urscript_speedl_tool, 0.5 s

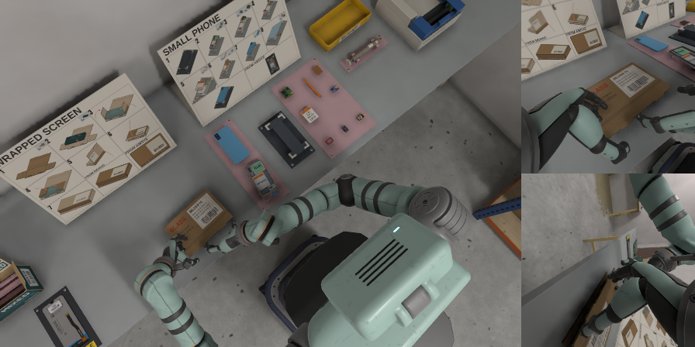R -120 1153 118, -39 83 41, -72 0 -69, 81, tips 13 -10 103, 17 86 105, 4 89 105. L -210 1153 78, 56 83 6, 52 -29 -80, 45, tips 13 0 101, 13 -79 102, 5 -37 63. Base. Camera 1984, 0 97 26, 100 0 0

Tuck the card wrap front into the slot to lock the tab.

speedl(in_tool([-0.026, -0.013, 0.036, -0.07, 0.94, -0.15]), a=5) # right
rq_move(0) # right
set_thumb([0.000, 0.000, 0.000]) # right
set_index([0.000, 0.000, 0.000]) # right
set_middle([0.000, 0.000, 0.000]) # right
speedl(in_tool([0.000, 0.000, 0.000, 0.00, 0.00, 0.00]), a=5) # left
rq_move(110) # left
set_thumb([0.000, 0.000, 0.000]) # left
set_index([0.000, 0.000, -0.002]) # left
set_middle([0.000, 0.000, 0.000]) # left
set_base([0.000, 0.000, 0.000])
